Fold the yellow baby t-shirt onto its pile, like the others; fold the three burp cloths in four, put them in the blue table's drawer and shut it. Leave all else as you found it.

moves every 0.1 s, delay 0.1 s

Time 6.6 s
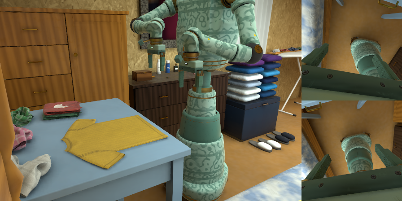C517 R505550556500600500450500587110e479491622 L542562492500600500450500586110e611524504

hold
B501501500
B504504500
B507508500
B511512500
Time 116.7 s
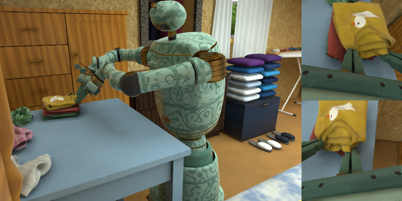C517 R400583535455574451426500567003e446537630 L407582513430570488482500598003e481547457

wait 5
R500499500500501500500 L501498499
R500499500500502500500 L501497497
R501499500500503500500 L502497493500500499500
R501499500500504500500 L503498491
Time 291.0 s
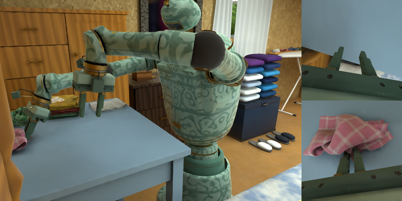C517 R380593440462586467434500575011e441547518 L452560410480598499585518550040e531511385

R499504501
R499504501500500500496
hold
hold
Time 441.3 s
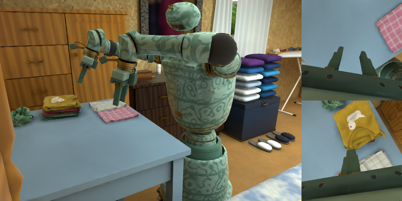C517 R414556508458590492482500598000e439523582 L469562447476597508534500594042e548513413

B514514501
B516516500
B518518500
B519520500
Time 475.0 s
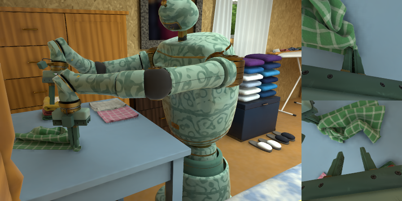C517 R407568461497595470401501512041e431548538 L434593424500600500600500498003e503534403

R505502491500496500500 L528498502500496500500
R506503488500496500500 L529499502500496500500
R507504486500497500500 L528499502500496499500
R508504486500497500500 L528499502501496499500
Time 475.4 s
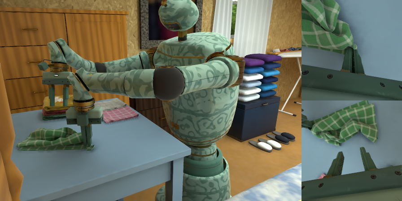C517 R409569457498595469400500506041e432549534 L447593425499600499600501505003e512531392

R509503485500496500500 L527499502501496499500
R511504484500495500500 L527500502500496500500
R513504482501495500500 L526500502500496500500
R515505479501494500500 L526499502500496499500
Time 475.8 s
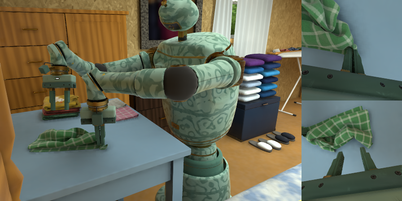C517 R412571451500595469400500501041e433549530 L457593426500600500600501510003e517530388

R517505477500494501500 L526499502500496499500
R517505477500494501500 L525499503500496499500
R517505477501494500500 L524500503501496500500
R516505478501494500500 L523500502501497500500
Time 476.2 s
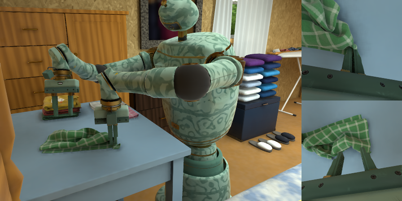C517 R418573442502596471400500492041e436549522 L467592427500600499599500516003e524529383

R517505479500495500500 L522500501500498499500
R517504480500495500500 L521499502500498499500
R516504481500495500500 L520499502500498500500
R515504482500495501500 L518500501500498500500
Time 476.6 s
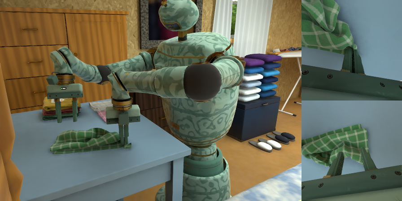C517 R426576432505596472401501483041e442548511 L477593428500600500598500520003e531528379

R514504484500496501500 L516500501500498499500
R512503487500497500500 L513500502500498499500
R509502491500498500500 L509500501
R504501496 L505500500
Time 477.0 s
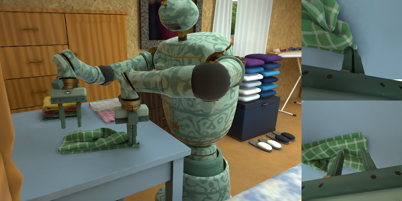C517 R431577426506596473402500478041e445548507 L483593428500600500597500522003e533527378

hold
hold
R501499500 L500499501
R501499500
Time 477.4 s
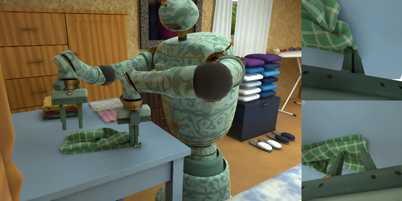C517 R431578425506596473403500477041e445548506 L484593428500600500597500523003e534527378

hold
hold
R500499500
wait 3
R502501495
R504503490501500500500
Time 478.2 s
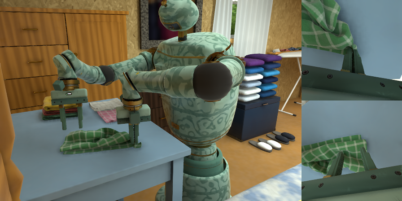C517 R432578424506596473403500477041e446547505 L484593428500600500597500523003e534527378

R506506484501501500500
R506509482
R505512483501502501500
R503513486
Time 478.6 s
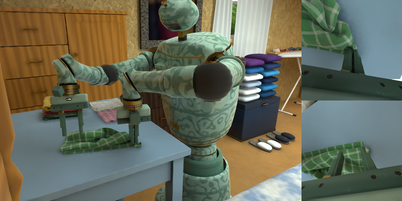C517 R434582417506597475402500479041e452545498 L484593428500600500597500523003e534527378

R502514491501502501500
R500515496
R499516499501501500500
R499516499501501500500
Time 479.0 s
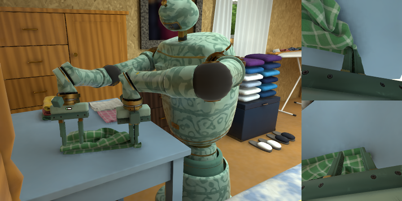C517 R434588415505597476402500481041e455546495 L484593428500600500597500523003e534527378

R500513500
R500510501500501501500
R500505501
hold
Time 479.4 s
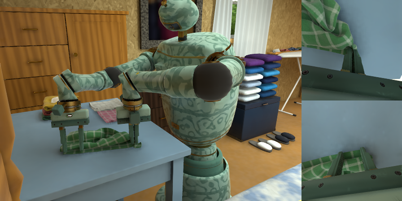C517 R433593415504597477402500482041e456548495 L484593428500600500597500523003e534527378

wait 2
R500501500
R500502500
R500503501
R500503501500501499500
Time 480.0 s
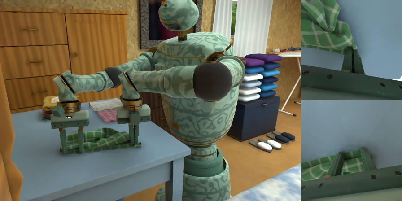C517 R433594414504597477402500482041e456548495 L484593428500600500597500523003e534527378

R500503501
R500503500499500500497
hold
R500500500
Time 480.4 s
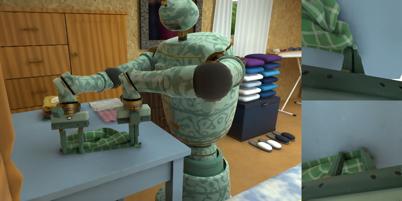C517 R433594415504597476402500482038e456549495 L484593428500600500597500523003e534527378

hold
R501500501
R501500501
R501500501501500500503
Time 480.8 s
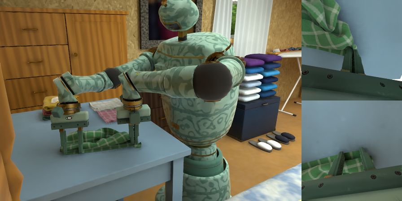C517 R433594415504597476402500482038e455549495 L484593428500600500597500523003e534527378

hold
R500500500500500500497
hold
R501500500 L501499499
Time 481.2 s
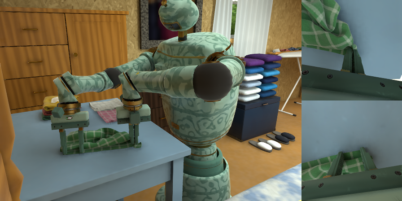C517 R433594415504597476402500482038e456549495 L484593428500600500597500523003e534527378

R502501498 L501499497
R505501494498500499500 L504499494500501500500
R508501489496500499500 L507499490
R510501486496500499503 L509499487500501500500
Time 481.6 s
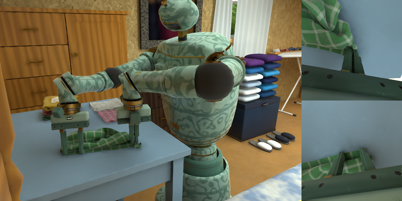C517 R434594413505597475402500482038e457549494 L485593426500600500598500522003e537527376

R511501485496500499500 L509500487500501500500
R510501487496500499497 L509500488500501500500
R509501489496500499500 L507500490500501500500
R507501491497500499500 L506499492500501500500
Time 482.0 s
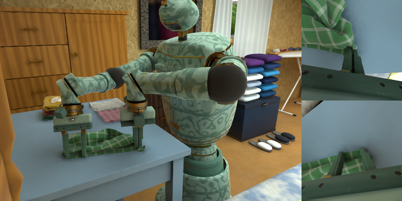C517 R437594408505595470402500483039e459548492 L488593422500600500598500520003e541528374

R506501493498500499500 L505500494
R504501496
R502501498499500500500 L501500499
L500499500
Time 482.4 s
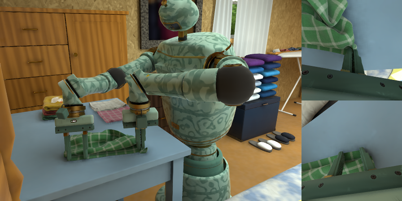C517 R439594405506594467402500483039e460548491 L490593419500600500598500520003e545528373

hold
R501501500500500500503
R501502500
hold
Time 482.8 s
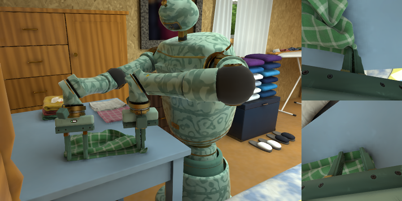C517 R439594405506594467401500483041e460549492 L490592419500600500598500520003e545528373

R501503500500500499497
hold
hold
R501503500500500500494
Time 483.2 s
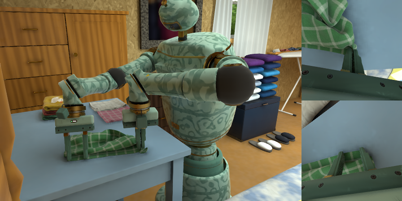C517 R439594405506594466401500483039e460548491 L490592419500600500598500520003e545528373

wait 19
R501504500
R501503500
hold
hold
hold
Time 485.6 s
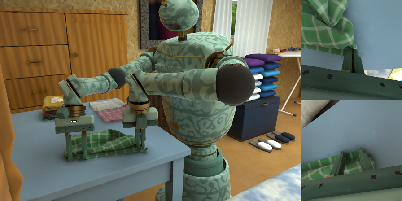C517 R439594405506594466401500483033e460549492 L490592419500600500598500520003e545528373

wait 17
R501504500
hold
R501503500
hold
hold
hold
hold
hold
R501503500500499500493
hold
hold
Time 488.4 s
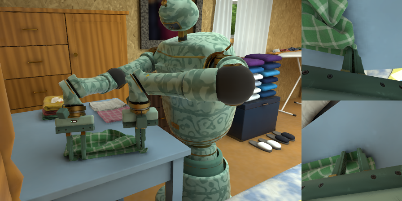C517 R440594405506594466402500482026e460549492 L490592419500600500598500520003e545528373

hold
R501503500501500499493
hold
R500503500500500500493
hold
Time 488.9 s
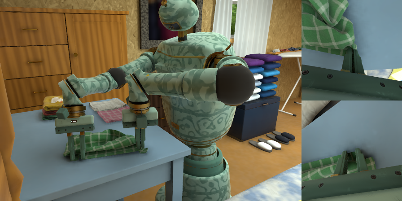C517 R440594405507594467402501482013e461548491 L490592419500600500598500520003e545528373

R499503501500501500493
R499503501501501500493
R499504501
R499504501500500501500
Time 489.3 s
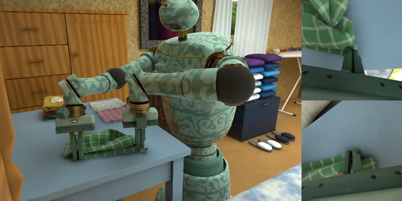C517 R440594405507594467401501483007e461548491 L490592419499600500598501520003e545528373

hold
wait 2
R498503501
hold
R499504501
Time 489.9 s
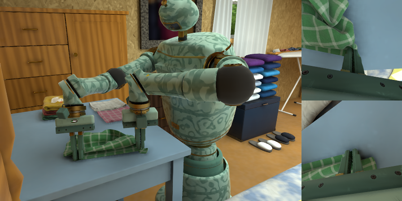C517 R440594405507594466401501483006e460548491 L490592419499600500598501520003e545528373

hold
hold
R498503501
hold
R499504501
hold
hold
R498503501
hold
R499504501
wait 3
R498503501
hold
hold
R499504501
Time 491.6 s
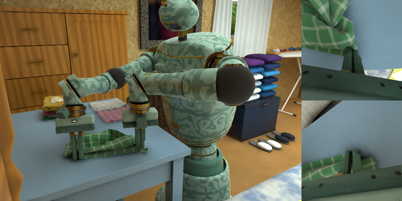C517 R440594405507594466401501483007e460549491 L490592419499600500598501520003e545528373

hold
hold
hold
R498503501
hold
hold
R499504501
hold
hold
hold
R498503501
hold
hold
R499504501
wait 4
R498503501
hold
R499504501
hold
hold
hold
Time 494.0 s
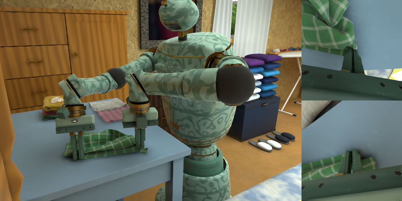C517 R440594405507594466401501483007e460549491 L490592419499600500598501520003e545528373

hold
R498503501
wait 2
L500500500
L498500500
L496500500
R498502501 L496500499
hold
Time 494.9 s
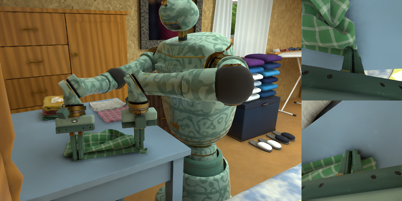C517 R440594405507594466401501483006e460548491 L488592419500600500598500520003e544528374

R499501502501500501490 L499500500
hold
hold
R499503501500500500500
